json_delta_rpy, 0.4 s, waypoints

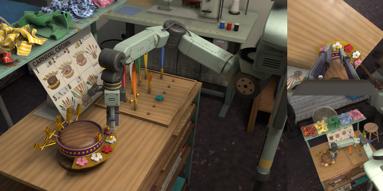R 642 336 131, -2 13 -99, -44 89 12, 23. Base. Camera 154 1132 874, 35 -76 -56, -91 -42 1

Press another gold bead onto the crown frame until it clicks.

{"arm": {"position": {"x": -8.7, "y": -89.2, "z": 20.0}, "rotation": {"roll": -4.1, "pitch": -5.5, "yaw": 32.5}}, "base": {"forward": 0.3, "left": -0.4, "turn_left": 0.0}}
